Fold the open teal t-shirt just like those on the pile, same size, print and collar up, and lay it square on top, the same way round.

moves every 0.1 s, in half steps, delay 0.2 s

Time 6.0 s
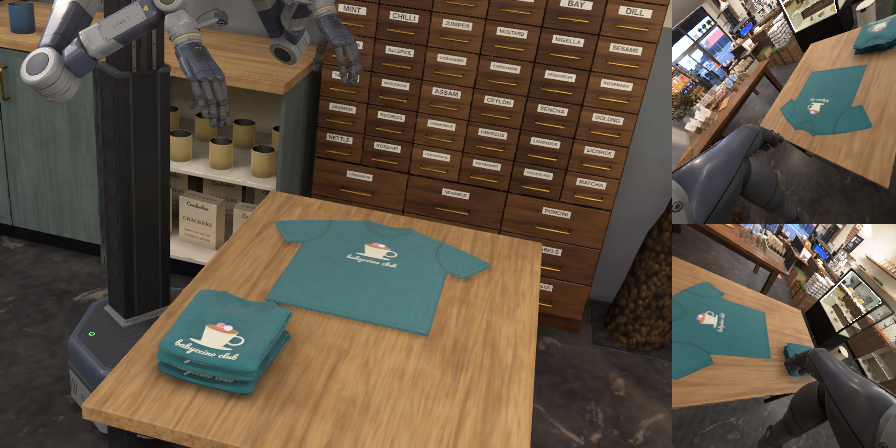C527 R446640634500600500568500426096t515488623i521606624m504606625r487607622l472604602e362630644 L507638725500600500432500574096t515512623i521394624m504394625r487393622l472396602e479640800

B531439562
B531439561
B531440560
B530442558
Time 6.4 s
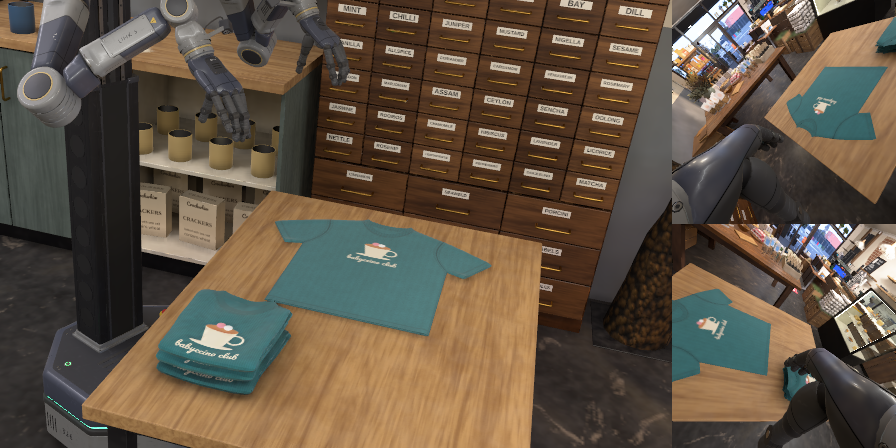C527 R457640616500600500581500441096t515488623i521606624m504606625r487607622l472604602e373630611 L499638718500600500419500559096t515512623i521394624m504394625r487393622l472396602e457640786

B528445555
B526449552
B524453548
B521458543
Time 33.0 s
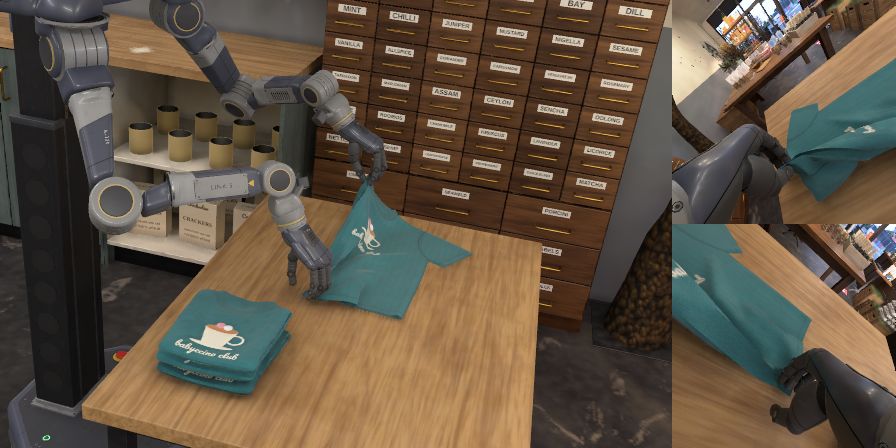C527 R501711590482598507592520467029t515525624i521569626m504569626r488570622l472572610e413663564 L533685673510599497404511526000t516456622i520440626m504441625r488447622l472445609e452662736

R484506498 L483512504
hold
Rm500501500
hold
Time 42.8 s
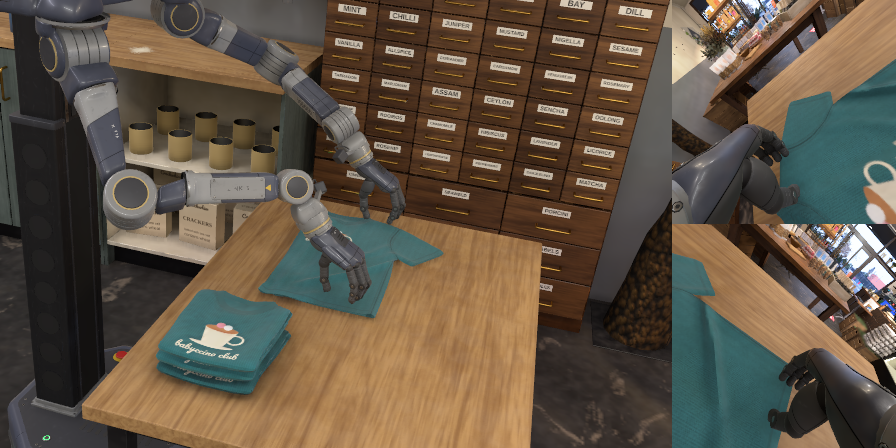C527 R521709583499600500596501474042t515518624i521575626m504575625r488576622l472578610e421658563 L544707669502600499403502526041t515481624i521424625m504425625r488424621l473422609e473638740

R497510502 L497510502
hold
hold
hold
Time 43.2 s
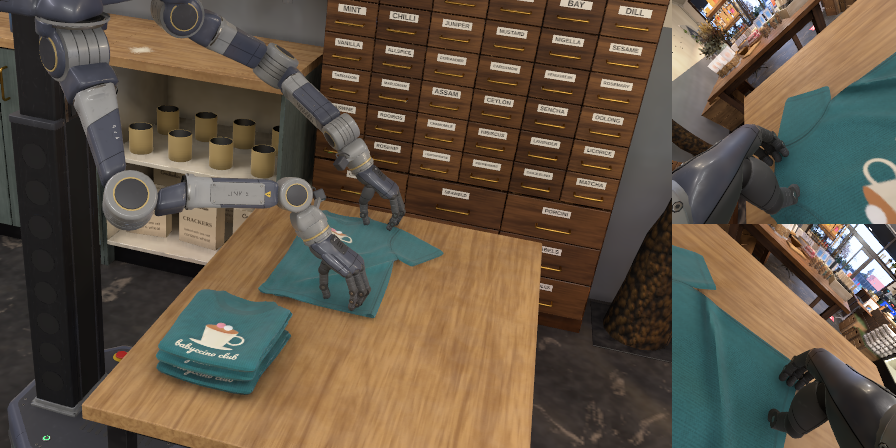C527 R521712583500600499597500474042t515518624i521575626m504575625r488576622l472578610e420659564 L544711669502600499403502526041t515481624i521424625m504425625r488424621l473422609e472640739

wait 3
R499500498501500497500 L497502499
R499502498501500494500 L497506499
R499504498 L497506499
R499506498 L498504501
Rt500501500 L500502500
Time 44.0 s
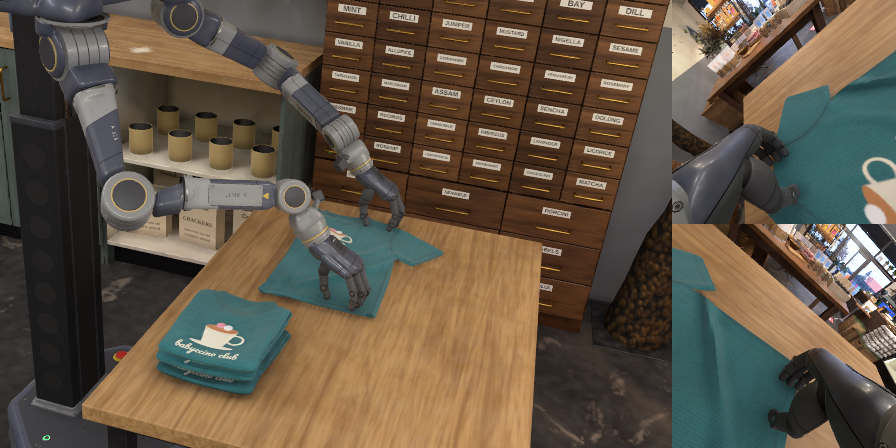C527 R521712583502600500597498474042t515518624i521575626m504575625r488576622l472578610e419659564 L544712669502600499403502525041t515481624i521424625m504425625r488424621l473422609e472640739

R497508499 L499502498
Lt500501500
L500504500
Rt501502501
Lt500501501
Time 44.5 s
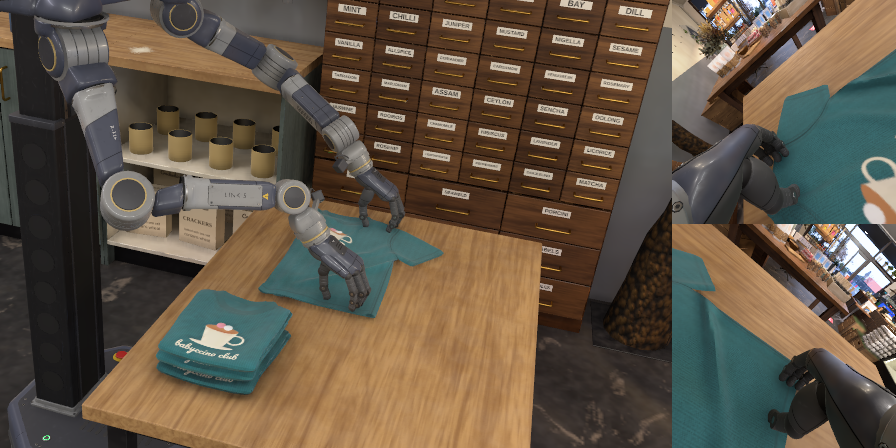C527 R521712583502600500597498474042t515517624i521575626m504575625r488576622l472578610e419659564 L544712669502600499403502525042t515481624i521424625m504425625r488424621l473422609e472641738

hold
Rt500503500i500499500m500499500r500499500 Lt500499501i500502501m500501501r500501500l500501500
R497506499t500506499i500497500r500493500l500493500 Lt500494499i500503500m500501500r500505500l500506500
Rt501510498i500495499m500497499 Lt501487497i500507499m500504499r500506500
Rt501507499m500498500 L498502501t501485497i500507499m500505499r500506500l500505500
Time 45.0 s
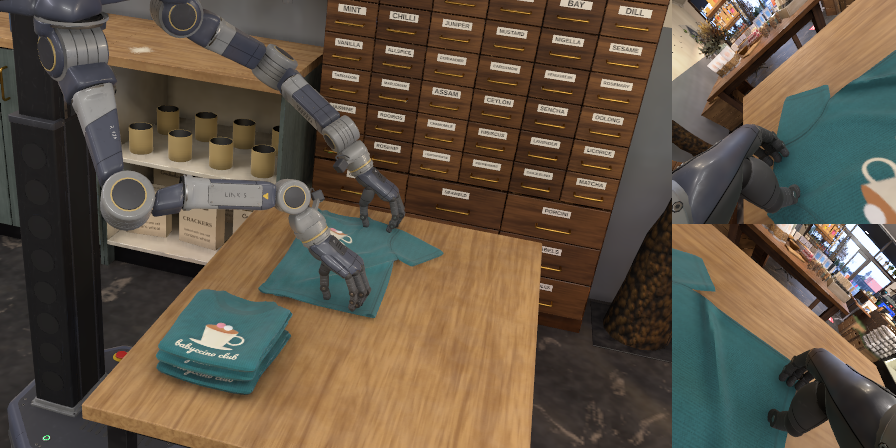C527 R521712583502600500597498474041t515518625i521575626m504575625r488575622l472578610e420659564 L544712669502600499403502525041t515481625i521425626m504425625r488425621l472423609e472641738

Rm500498500r500498500l500497500 L497502499t501491498l500503500
R497506499t500505499i500498500m500498500r500498500 Lt500498500r500503500l500503500
R497506499t500504500 L496502501t500502501m500501500r500503500l500504500
Rt500502500r500498500l501499499 Lt499503501
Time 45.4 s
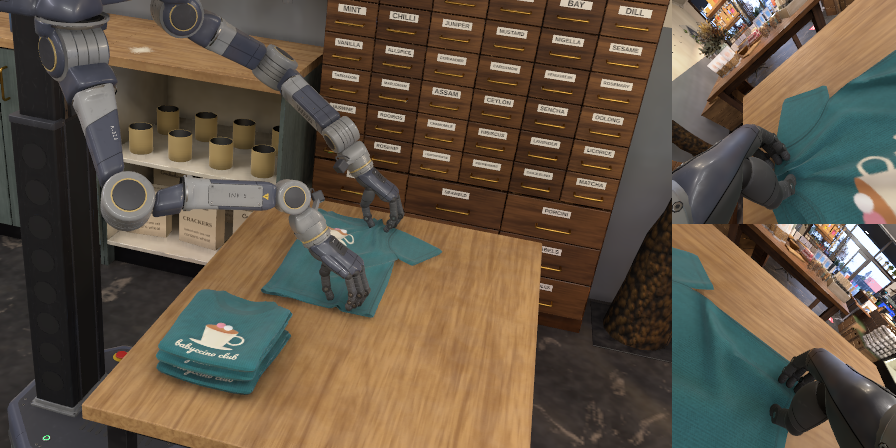C527 R521712583502600500597498474032t515524624i521570625m504572625r488569622l472570610e419660564 L544712669502600499403502525022t516468622i521432625m504430624r488432621l472429610e472641738

Rl501498499 L498504501t499503501i500499500r500502500
Rt500499500r500498500l500498500 Lt499503501l500501500
Lt500503501m500500501r500501500
R497508499r500501500l500501500 Lt500504501i500499501r500499500l500499500
Rt500498501m500499501r500504500l500504500 Lt500505501r500495500l500495500
Rt500502500m500500501r500501500l500501500 Lt499506502i500499501
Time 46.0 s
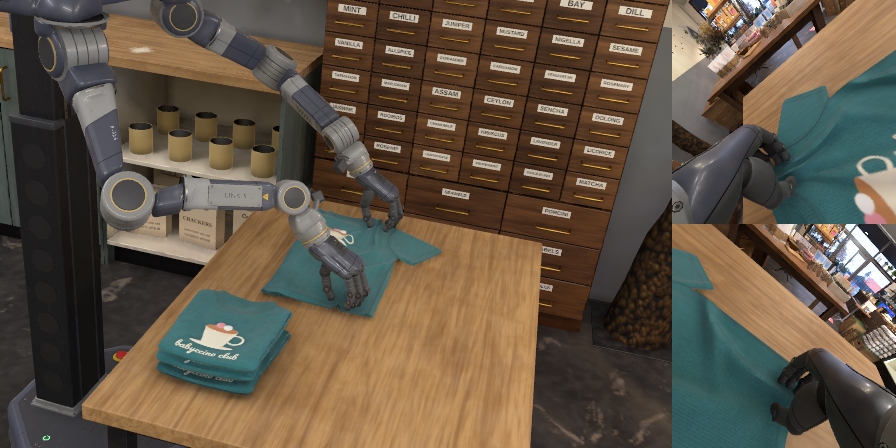C527 R521712583502600500597498474028t515526623i521569625m504571625r488566622l472568609e419660564 L544712669502600499403502526024t516471623i521432624m504431625r488435621l472433610e472641738

Rt500507499i500497500m500499500r500499500l500499500
Rt501512498i500494499m500497499r500497500 Lt499505501i500498500
Rt501511498l500498500 Lt500503500i500500501m500501500r500501500l500501500
Rt501509498i500495499m500497500r500498500l500498500 L498504501i500501500
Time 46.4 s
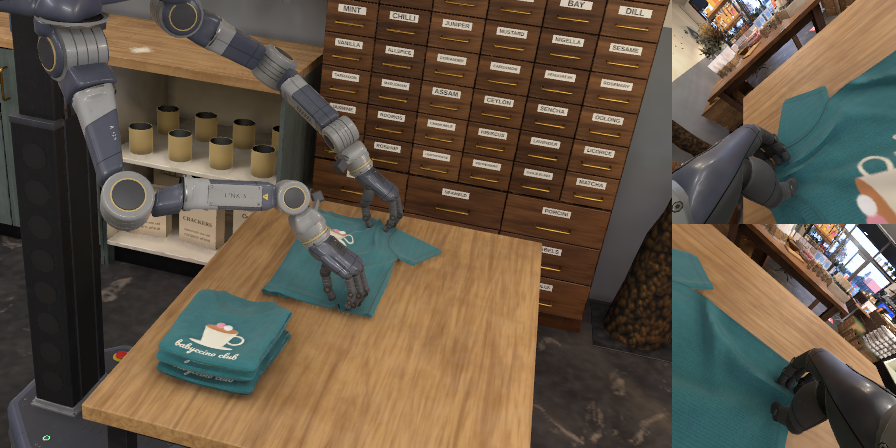C527 R521712583502600500597498474024t515529623i521568625m504570625r488567622l472569609e419660564 L544712669502600499403502526026t515473624i521432625m504431625r488430621l472428610e472641738

Rt500504499m500497500r500497500l500497500 Lt500501500i500502500m500502500r500502500l500503500
Ri500497500 Lt500496500i500503499m500501500r500506500l500506500
R496506501t500499500r500498500l500497500 Lt501488497i500507498m500502499
Rt500497502i500500501r500498500 Lt502481495i500510498m500504499
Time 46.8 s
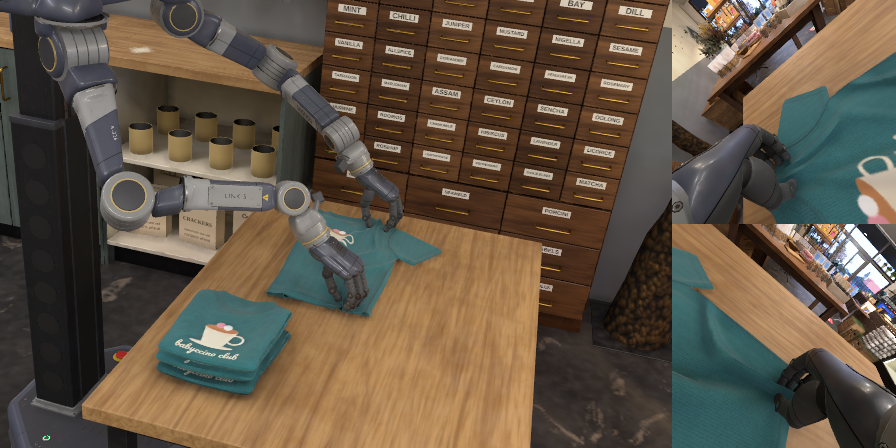C527 R521713583503600500597497474010t516539621i521563624m504566624r488564622l472566609e419660564 L544712669502600499403502526026t515474624i521433625m504432625r488432621l472430610e472641738

R496508501t499496502m500500501 L498502501t501486496i500507498r500502500l501502500
Rt499496502i500501501l500499500 Lt500495499i500503499r500502500l501502500
Rm500500501r500498500l500498500 Lt499503501i500501500r500503500l500503500
Rt499496501 Lt499505502i500499501m500500501r500503500
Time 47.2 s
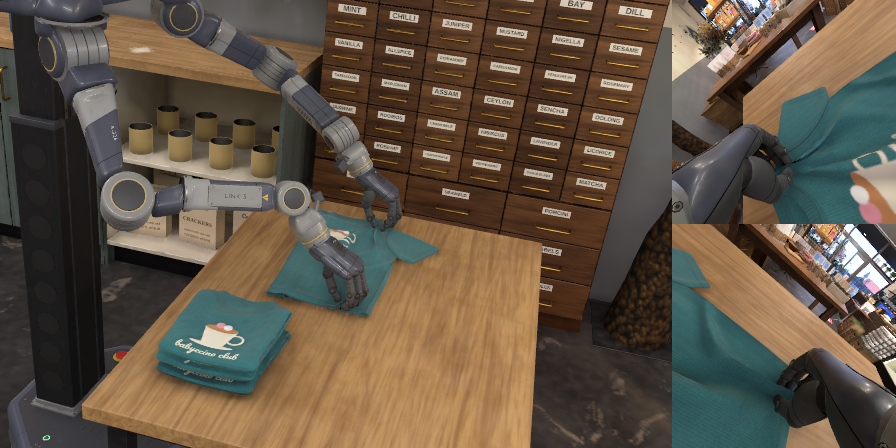C527 R521713583503600500597497474010t516537622i521562625m504565624r488561622l472564609e419660564 L544713669502600499403502525005t516458620i521441623m504436624r488437621l472435610e472641738

Rt499496501r500498500 Lt499506502i500498501
Rl500499500 Lt500505502l500501500
Rt500496501 Lt500504502i500498501r500501500l500502500
Lt500503501
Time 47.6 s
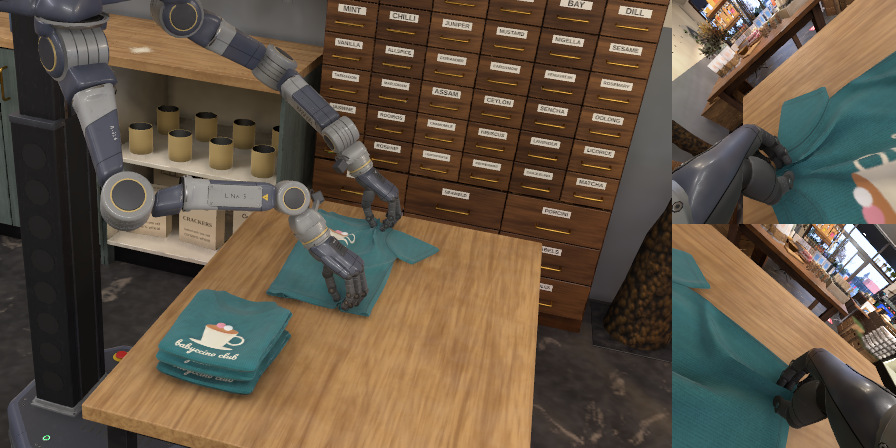C527 R521713583503600500597497474012t516536623i521562625m504565625r488559622l472562609e419660564 L544712669502600499403502525010t515464622i521440624m504437624r488440621l472438610e472641738

Lr500501500
Rt499496501 Lr500501500
hold
Rt500501500i500499500m500499500 Lt500497500i500502500m500501500
Rt500505499i500497499m500497500 Lt501493498i500504499m500502500
Rt501509497i500495498m500496499
Lm500502500r500501500l500501500
Rt501511496i500494498m500497499 Lt500492498i500505499m500503500
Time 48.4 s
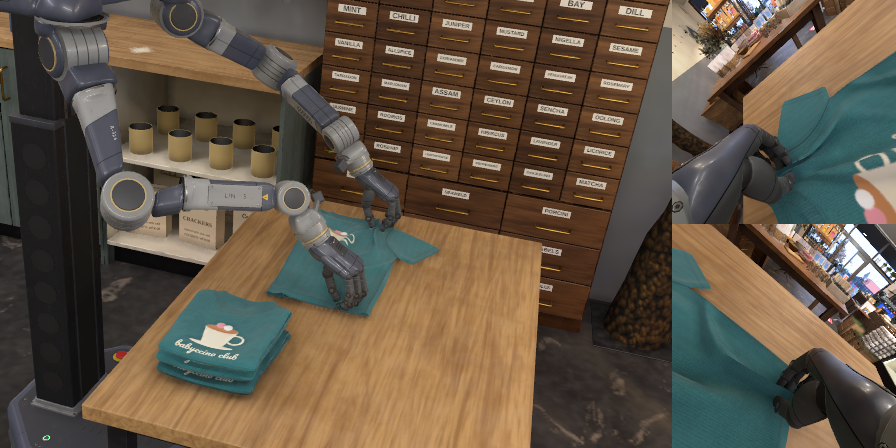C527 R521713583503600500597497474010t516537623i521561625m504564625r488559622l472561609e419660564 L544712669502600499403502525010t516464623i521441625m504437625r488442621l472440610e472641738

Ri500494499 Lt501489496i500507498m500504499
Lt501489496r500501500l501501500
Rt500509497i500493498m500498500r500499500l501499500 Lt501489496i499508498m500504499r500502500l501502500
Rm500497500r500498500l501498500
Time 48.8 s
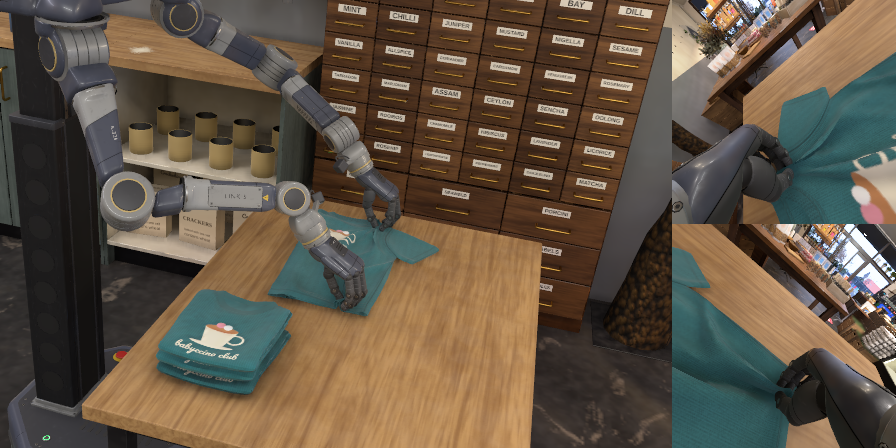C527 R521713583503600500597497474001t516543621i521559624m504560623r488559622l472561609e419660564 L544712669502600499403502525002t516459622i521443624m504440624r488443621l472441610e472641738

Lt501489496i499508497
Rt501510496i499492498l500498500 Lt501488496i500509497m500504499r500502500l500502500
Rr500499500
Rm500498499 Lt501487495
Rt501511496m500497499 Li499510497m500504499r500501500l500501500
Ri500491497r500499500l500499500
Lm500505498r500501500
R494504502 L497498499t501486494i499511496r500501500l500501500
R491496504501498504500 L496490501501502502500r500501500
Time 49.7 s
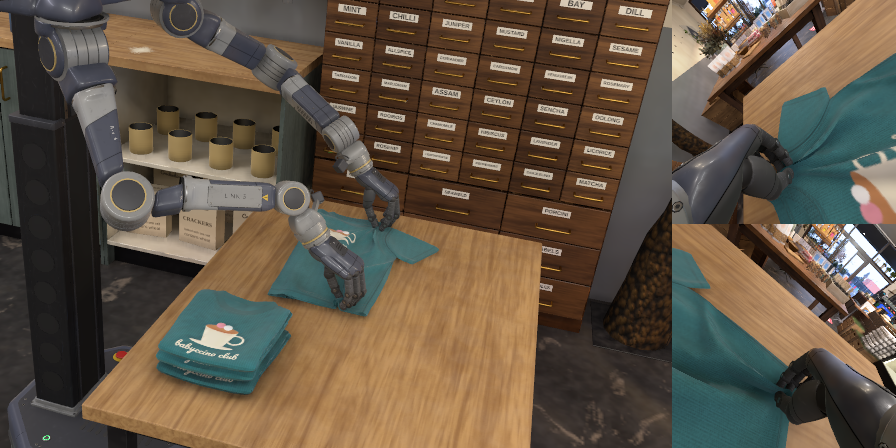C527 R521713583503600500597497474001t516543622i521559625m504558624r488556622l472558609e419660564 L544712669502600499403502525001t516459622i521443625m504442625r488447621l473445610e472641738

R489490502 L492484503
R489484502498500501500 L491480504
R488478503t501512495 L489476502
R488476503r500499500 L487476502
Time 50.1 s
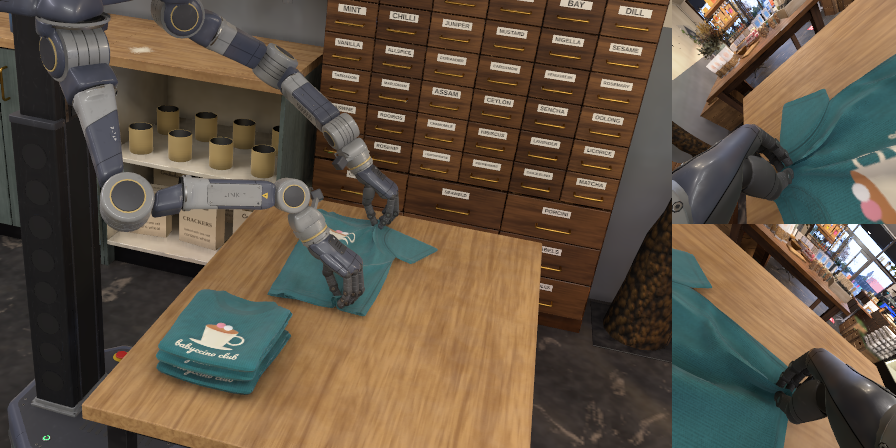C527 R520711583501600500597499475001t517543622i521559625m504558624r488555622l472557609e419660564 L543710669501600500404501526001t516459622i520443625m504443625r488448621l473446610e472640739

R488476503 L487476502
R486476504 L486474504
R483474504 L483474504
R479472504 L482472505e501486512
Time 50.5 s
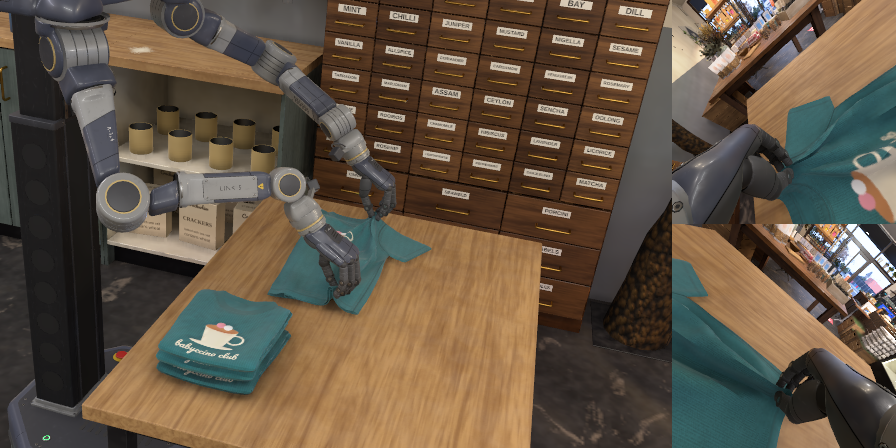C527 R518706584501600499597499475001t517543622i521559625m504558624r488555622l472557609e418660563 L540705670501600500404501526001t516459622i520443625m504443625r488448621l473446610e471639742

R477472506 L479472504
R477472506 L476472507
R476472507e493496490 L476472507
R473470506 L476470507
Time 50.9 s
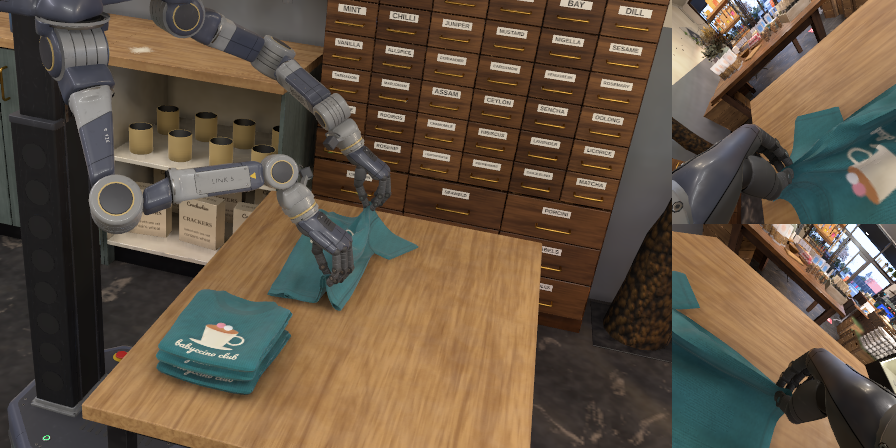C527 R513700585501600499597499475001t517543622i521559625m504558624r488554622l472557609e415661562 L536699671501600500404501526001t516459622i520443625m504443625r488448621l473446610e470637745

R473470506 L474470508
R474472508 L471470507
R474470508 L471470507
R471470507 L473472506e497484514
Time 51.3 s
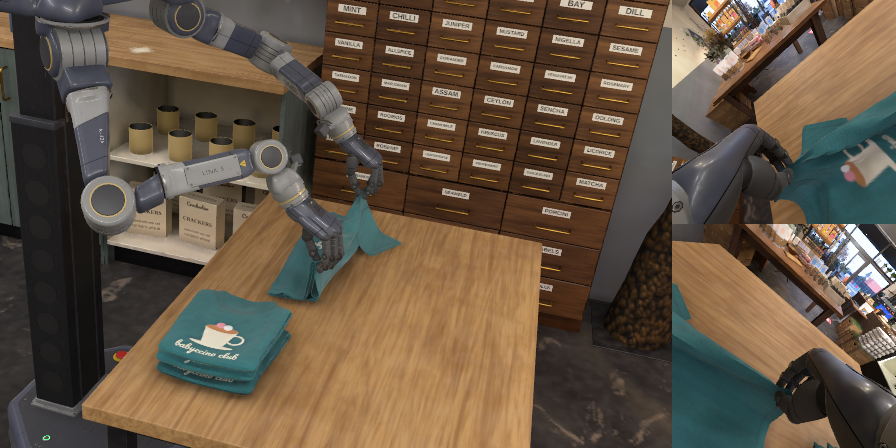C527 R508694586501600499597499475001t517543622i521559625m504558624r488554622l472557609e412661560 L531693673501600500404501526001t516459622i520443625m504443625r488448621l473446610e468635749

R471472507 L473472506
R473474506 L471472507
R473474506 L472472509
R472474509 L472474509
